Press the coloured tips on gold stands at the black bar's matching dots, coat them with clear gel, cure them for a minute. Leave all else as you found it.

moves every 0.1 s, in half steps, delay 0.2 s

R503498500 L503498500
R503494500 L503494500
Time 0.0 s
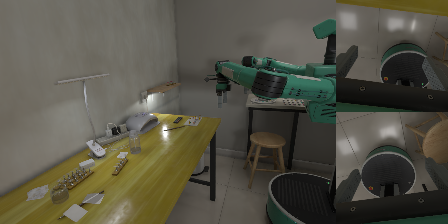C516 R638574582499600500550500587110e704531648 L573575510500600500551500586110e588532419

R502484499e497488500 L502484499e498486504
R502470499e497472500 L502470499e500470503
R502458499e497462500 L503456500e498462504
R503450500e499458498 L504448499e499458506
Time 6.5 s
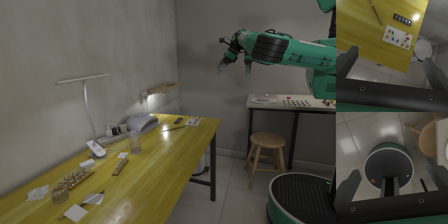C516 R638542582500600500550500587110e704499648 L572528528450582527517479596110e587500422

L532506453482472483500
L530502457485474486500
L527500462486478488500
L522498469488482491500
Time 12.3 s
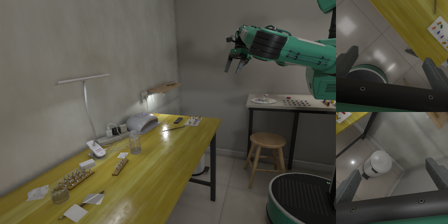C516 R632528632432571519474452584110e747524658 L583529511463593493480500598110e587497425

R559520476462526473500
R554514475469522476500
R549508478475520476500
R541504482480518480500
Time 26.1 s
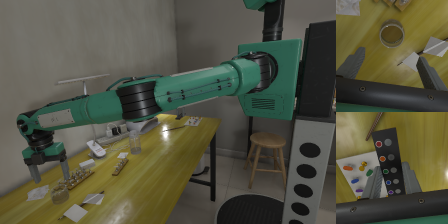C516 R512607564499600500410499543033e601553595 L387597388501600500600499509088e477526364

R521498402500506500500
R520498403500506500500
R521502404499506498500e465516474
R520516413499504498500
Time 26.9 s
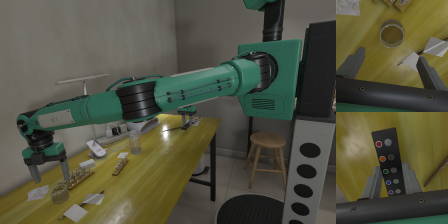C516 R520612521500600500414500551033e590564583 L387597388501600500600499509088e476526364

R505522494
hold
R503500500
hold
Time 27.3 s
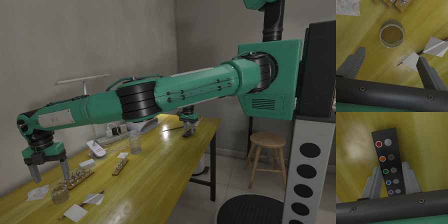C516 R521620517500600500415500553033e590567581 L387597388501600500600499509088e477526364

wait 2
R503500500
R503504500
R503506500
R501506502
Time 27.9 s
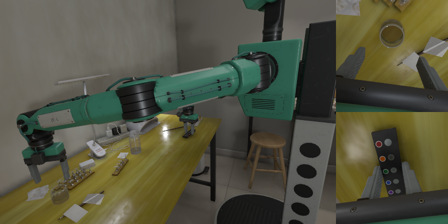C516 R521620517500600500415500553033e590568581 L387597388501600500600499509088e477526364

R501506502
R503496500
hold
hold
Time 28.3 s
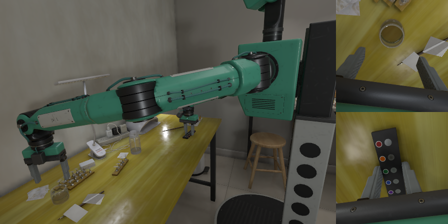C516 R521622518500600500415500553033e591568581 L387597388501600500600499509088e476526364

hold
hold
hold
R500498500500500500514
hold
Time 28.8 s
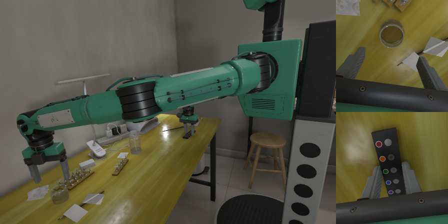C516 R521622518500600500415500553033e591568581 L387597388501600500600499509088e477526364

R503498500
hold
hold
hold
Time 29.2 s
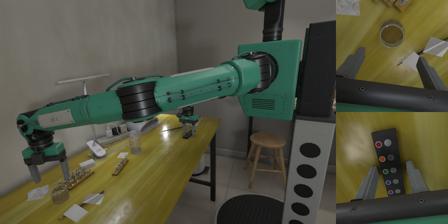C516 R521622518500600500415500553047e590568581 L387597388501600500600499509088e476526364

R503488500
R503474500
R502460503
R503452508501500502484
R510452523
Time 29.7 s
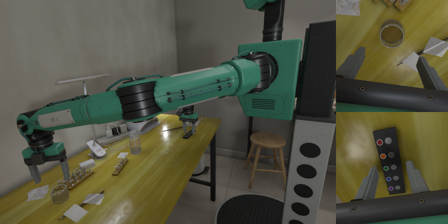C516 R521617518500600500415500553047e590566582 L387597388501600500600499509088e476526364

R518460541
R525472564
R531482582
R534492589
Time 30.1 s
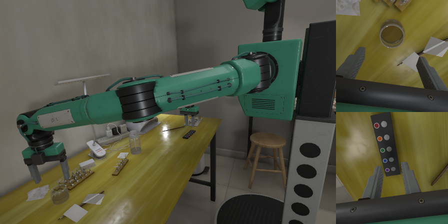C516 R524608527499600500415499553031e595561588 L387597388501600500600499509088e476526364

R536496591499498498500
R538498594
R538500594
R536500591
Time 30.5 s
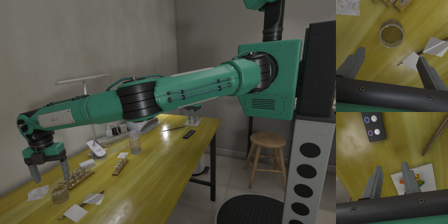C516 R532607547500600500414500552031e611557597 L387597388501600500600499509088e476526364

R534502589501500502500
R530510580
R525518566e541486512
R519522546500498500500
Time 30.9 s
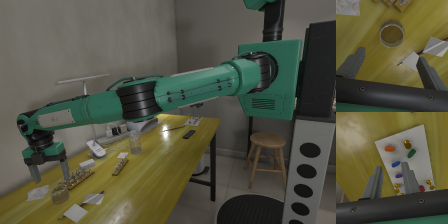C516 R539609567500600500414500552031e626553602 L387597388501600500600499509088e476527364

R511518524
R506512511
hold
hold
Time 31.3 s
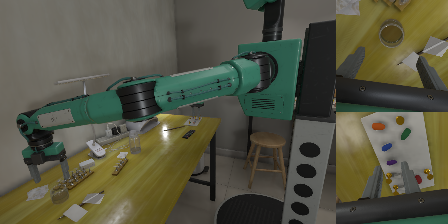C516 R541613573500600500414500551031e630552603 L387597388501600500600499509088e476527364

hold
R503504500
R502512499
R502518499
R502522499500498500500
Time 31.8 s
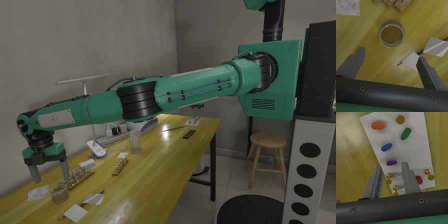C516 R541614573500600500414500551031e630553602 L387597388501600500600499509088e476527364

R502518499
R503512500
R503508500
hold
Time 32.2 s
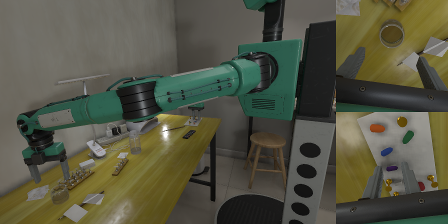C516 R541618573500600500413500550031e630555602 L387597388501600500600499509088e476527364

hold
R503498500500500500468
hold
hold
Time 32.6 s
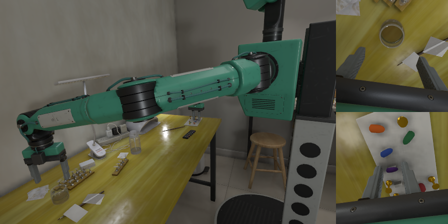C516 R541619573500600500413500550019e630555602 L387597388501600500600499509088e476527364

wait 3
R502488499
R499476498
R488466491
R474464479
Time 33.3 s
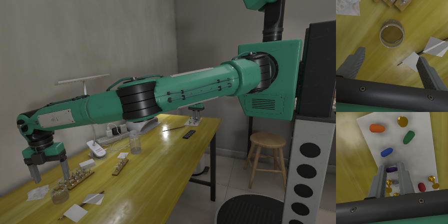C516 R541617573500600500413500550019e630554602 L387597388501600500600499509088e476527364

R458476464
R446492455
R450502460
R466508471
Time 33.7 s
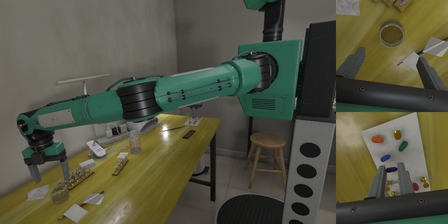C516 R534612567500600500413500550019e619555600 L387597388501600500600499509088e476527364

R484506485
hold
hold
hold
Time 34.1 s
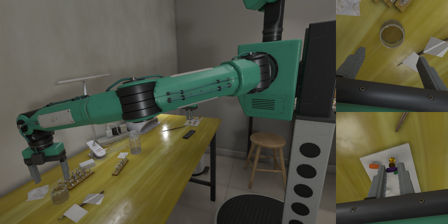C516 R527613562500600500414500550019e614557598 L387597388501600500600499509088e476527364

R502502499
R502506499
R503510500
R503510500
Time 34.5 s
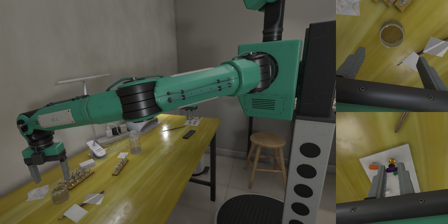C516 R527614562500600500413500550019e614557598 L387597388501600500600499509088e476527364

R503508500
R502504499
hold
hold
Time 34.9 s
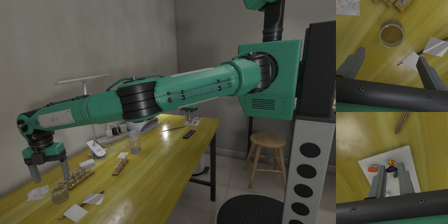C516 R527615562500600500413500550019e614558597 L387597388501600500600499509088e476527364

R503502500
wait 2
R503496500
R503486500
R503472498
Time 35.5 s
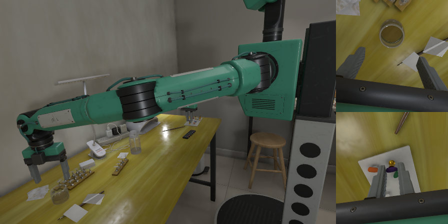C516 R527615561500600500413500550019e614558597 L387597388501600500600499509088e476527364

R503460490
R501458474500502500500e484482502
R501462454
R501474432
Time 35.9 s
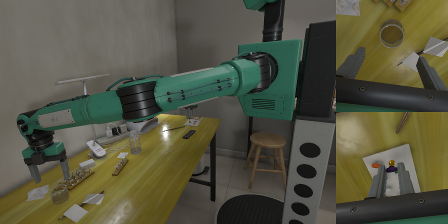C516 R527609560500600500414500550019e613556598 L387597388501600500600499509088e476527364

R502486416500502500500
R500496410
R501504412
R502514423
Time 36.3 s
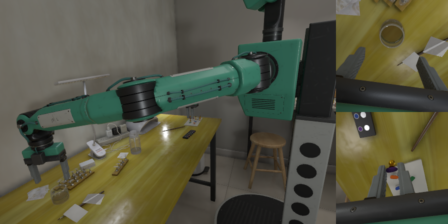C516 R527604544500600500414500552019e606555596 L387597388501600500600499509088e476527364

R502522443500502500500
R502524463
R502518483
R502510493
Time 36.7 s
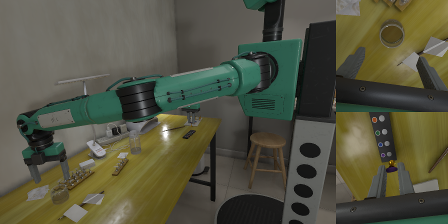C516 R527609528500600501415500553019e597561589 L387597388501600500600499509088e476526364

hold
hold
hold
R501500502
R501504502
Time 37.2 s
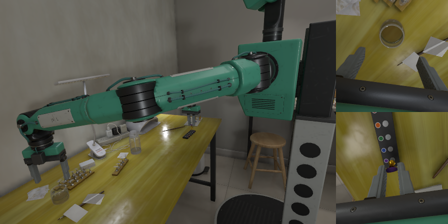C516 R527610527500600500415500553019e597562588 L387597388501600500600499509088e476526364

R504508502
R504510502
R503508500
R503508500
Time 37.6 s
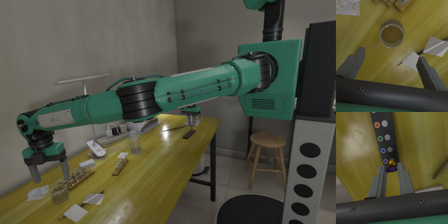C516 R527612528500600500415500552019e597563588 L387597388501600500600499509088e476526364

R503506500
hold
R501500502
hold
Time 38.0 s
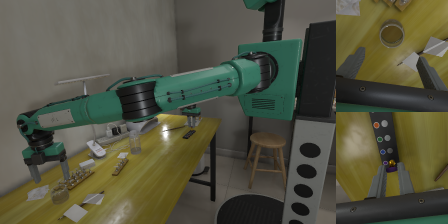C516 R527613528500600500415500552019e598564588 L387597388501600500600499509088e476526364

hold
hold
R503498500500500500510
R503498500500500500507
hold
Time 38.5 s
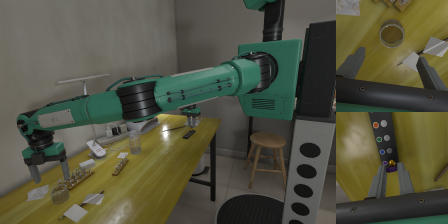C516 R527614528500600500415500553019e598564588 L387597388501600500600499509088e476526364

hold
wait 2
R502488503498504501500
R503478510498508501497
R504472529500514500500
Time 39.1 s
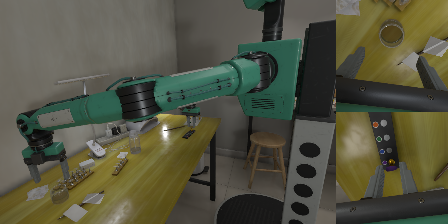C516 R527613528500600500415500553026e598563588 L387597388501600500600499509088e476526364

R506472548500524500500
R507480562500530500500
R508490574500534500500
R507496580500534500500
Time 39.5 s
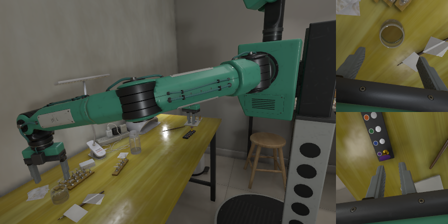C516 R527608534500600500422500562023e601561591 L387597388501600500600499509088e476526364

R507500582500534500500
R507504580501534502500
R508506577501536502500e534490515
R506512565500534500500
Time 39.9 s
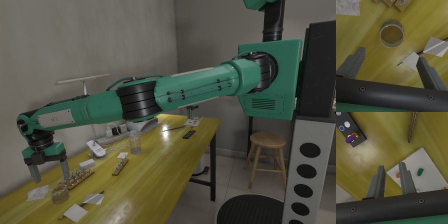C516 R528607553500600500443500582023e613559596 L387597388501600500600499509088e476526364

R505518554500534500500
R506522535500528500500
R504518519503520500500
R503510508503512500500
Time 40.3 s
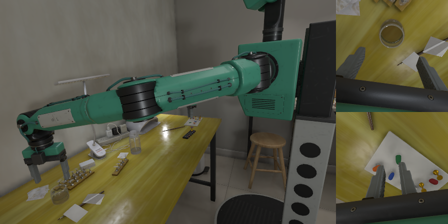C516 R529611566500600499466500594023e618559598 L387597388501600500600499509088e476527364

R501502502500504500500
hold
R502498499
R502498499500500500497
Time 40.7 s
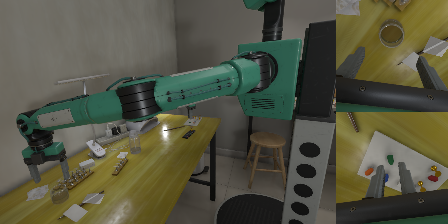C516 R529613568500600500473500596023e618560598 L387597388501600500600499509088e476527364

R502504499500502500497
R500512497
R500520497500502500500
R500524500
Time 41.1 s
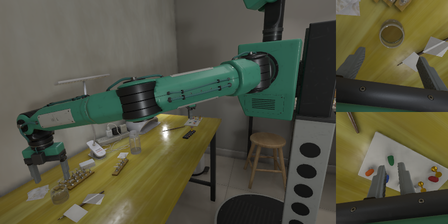C516 R529614568500600500474500597020e618560597 L387597388501600500600499509088e476527364

R501524502
R503520500
R504512499
hold
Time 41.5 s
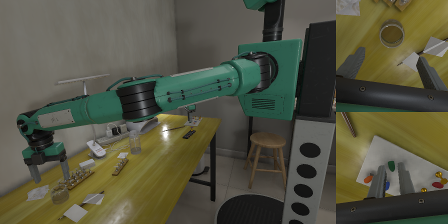C516 R528619568500600500475500597020e618563596 L387597388501600500600499509088e476527364

hold
R501498502500502503480
hold
R503500500500500500500
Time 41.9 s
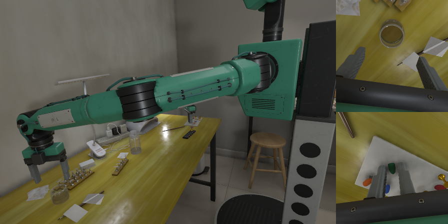C516 R529620567500600500475500597020e618563596 L387597388501600500600499509088e476527364

hold
hold
hold
R502498499
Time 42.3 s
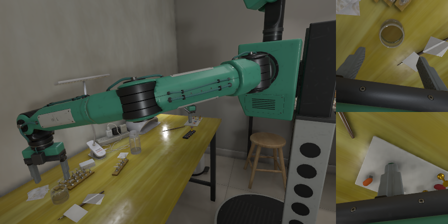C516 R528620568499600500475500597000e618563596 L387597388501600500600499509088e476527364

R502494499500500500521
hold
R503496500
hold
hold
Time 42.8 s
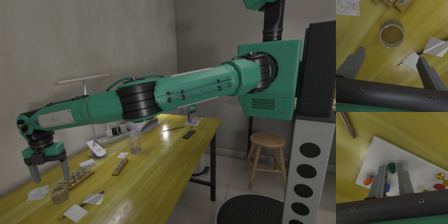C516 R528619568500600500475500597021e618563596 L387597388501600500600499509088e476527364

hold
R503500500
R503504500500502500500
R503506500
R503504500500502500500
R503502500
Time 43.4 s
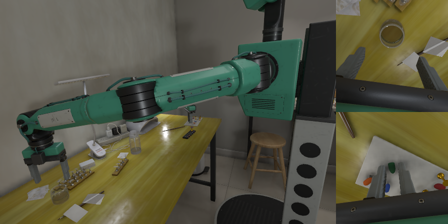C516 R528620568500600500476500597021e618563596 L387597388501600500600499509088e476527364

R503502500
R503500500500500500495
hold
R503498500500500500495
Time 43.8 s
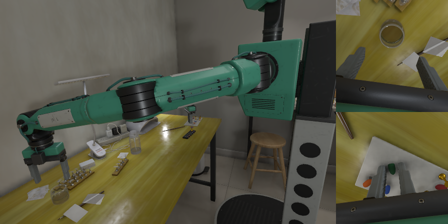C516 R529621568500600500477500597021e618563596 L387597388501600500600499509088e476527364

hold
R501498502500500500497
hold
hold
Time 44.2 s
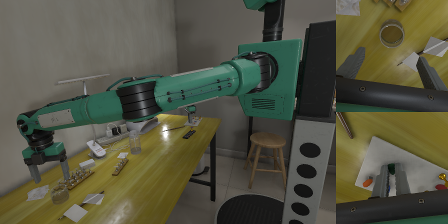C516 R529621568500600500477500597011e618563596 L387597388501600500600499509088e476527364

R503500500500500500497
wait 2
R502488499
R503476500
R506464505500502503500
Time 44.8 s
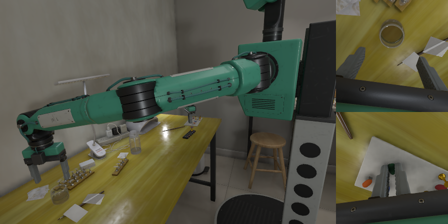C516 R529620568500600500477500597011e618563596 L387597388501600500600499509088e476527364

R511458512498504501500
R523462528500504500500
R535474544500504500500
R543488558500504500500
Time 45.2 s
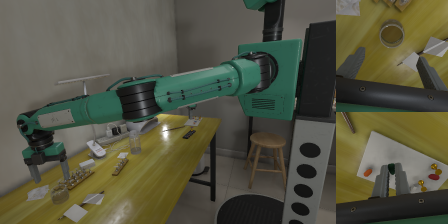C516 R531612571500600500479500598011e621560598 L387597388501600500600499509088e476527364

R546500561500504500500e549480516
R539508548500504500500
R529510536
R514506519500502500500
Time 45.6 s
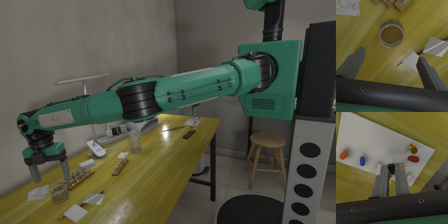C516 R540612583500600500482500598011e632556602 L387597388501600500600499509088e476527364

hold
hold
hold
R503502500
R503506500
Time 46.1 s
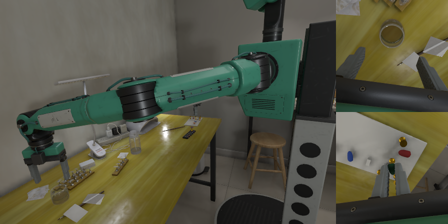C516 R541612585500600500483500599011e634556602 L387597388501600500600499509088e476527364

R503510500
R503510500
R502508499
R502504499
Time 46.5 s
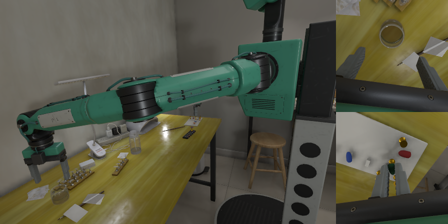C516 R541614585500600500483500599011e634556601 L387597388501600500600499509088e476527364

hold
hold
R501494502
R501484502500502500500
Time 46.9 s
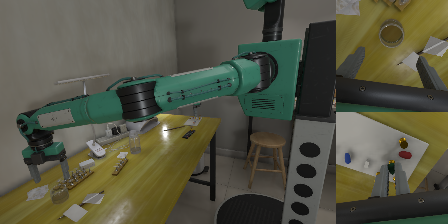C516 R541615585500600500483500599011e634557601 L387597388501600500600499509088e476527364

R502468499500508500500
R501456494500514500500
R496454481500518500500
R491458464500520500500
